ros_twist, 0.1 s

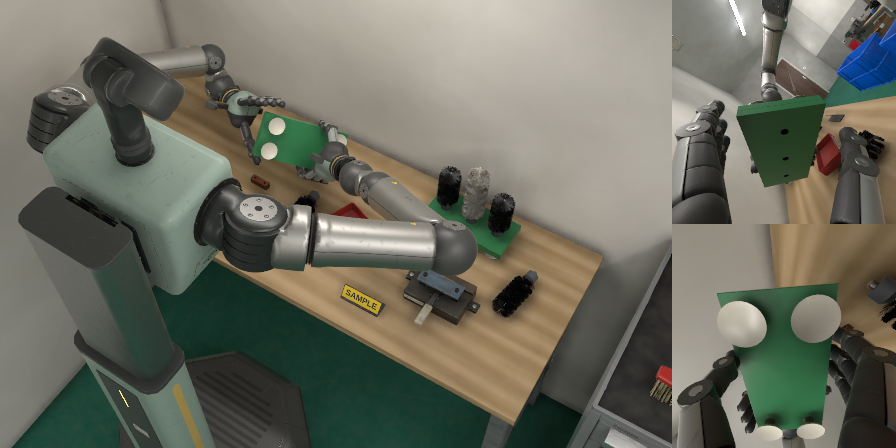R 517 -42 168, 42 77 -48, -69 -6 -72, 97, tips 0 -59 145, 23 56 147, 0 56 147, -23 56 147. L 465 68 215, -39 -90 20, -52 3 -85, 126, tips 0 76 145, 23 -74 147, 0 -74 147, -23 -74 147. Base. Camera -534 -845 1696, 47 34 -81, 55 -83 -3

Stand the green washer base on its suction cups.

right_twist: {linear: {x: -0.079, y: 0.056, z: 0.065}, angular: {x: 0.56, y: -0.52, z: 0.31}}
right_gripper: {position: 0.083}
right_thumb: {thumb_x: 0.000, thumb_y: 0.000, thumb_z: 0.000}
right_index: {index_x: 0.000, index_y: 0.000, index_z: 0.000}
right_middle: {middle_x: 0.000, middle_y: 0.000, middle_z: 0.000}
right_ring: {ring_x: 0.000, ring_y: 0.000, ring_z: 0.000}
left_twist: {linear: {x: -0.004, y: 0.000, z: -0.002}, angular: {x: -0.03, y: 0.00, z: -0.02}}
left_gripper: {position: 0.126}
left_thumb: {thumb_x: 0.000, thumb_y: 0.000, thumb_z: 0.000}
left_index: {index_x: 0.000, index_y: 0.000, index_z: 0.000}
left_middle: {middle_x: 0.000, middle_y: 0.000, middle_z: 0.000}
left_ring: {ring_x: 0.000, ring_y: 0.000, ring_z: 0.000}
cmd_vel: {linear: {x: 0.000, y: 0.000}, angular: {z: 0.00}}
